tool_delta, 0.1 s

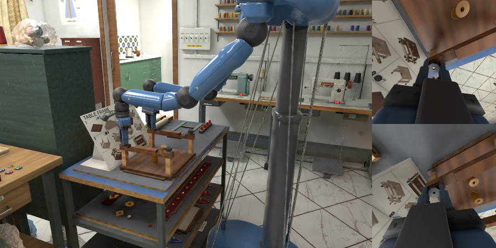R -196 497 1525, 0 100 0, 75 0 -66, 28. L -298 496 1286, 0 100 0, 49 0 -87, 28. Base. Camera 1436, 0 30 95, 100 0 0

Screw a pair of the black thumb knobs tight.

R500500501500500553472 L500500501500500553472 B500500500
